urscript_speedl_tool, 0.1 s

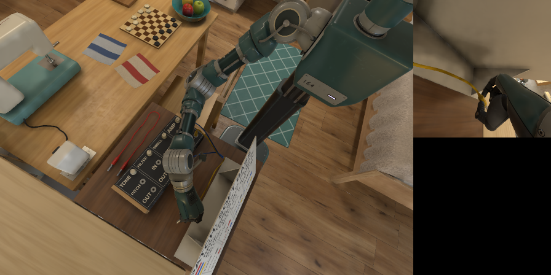R 28 715 3, -23 90 -38, 66 -14 -74, 3, tips 18 34 106, 18 58 108, 7 45 63, -10 43 56, -22 42 51. Base. Camera 796, 13 92 37, 99 -13 0

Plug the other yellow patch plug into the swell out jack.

speedl(in_tool([0.055, -0.071, -0.121, -0.17, 0.44, 0.52]), a=5)
rq_move(255)
set_thumb([0.000, 0.010, -0.010])
set_index([0.000, -0.020, -0.010])
set_middle([0.000, 0.000, 0.000])
set_ring([0.000, 0.000, 0.000])
set_little([0.000, 0.000, 0.000])
set_base([0.000, 0.000, 0.00])
